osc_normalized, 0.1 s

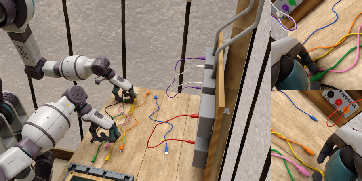R 456 -142 43, 4 -16 -99, 97 -24 7, 11, tips 24 36 133, 26 81 135, 8 54 93. L 524 256 2, 8 9 -99, -99 14 -7, 10, tips 22 -37 132, 26 -80 135, 8 -54 93. Base. Camera 602 -1046 872, -1 85 -52, 100 2 0

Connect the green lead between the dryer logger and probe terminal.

[0.000, 0.000, 0.000, 0.000, 0.000, 0.000, 0.81, 0.000, 0.000, 0.000, 0.000, 0.000, 0.000, 0.000, 0.000, 0.000, 0.000, -0.001, 0.003, 0.000, 0.000, 0.000, 0.92, 0.000, 0.000, 0.000, 0.000, 0.000, 0.000, 0.000, 0.000, 0.000, 0.000, 0.000, 0.000]
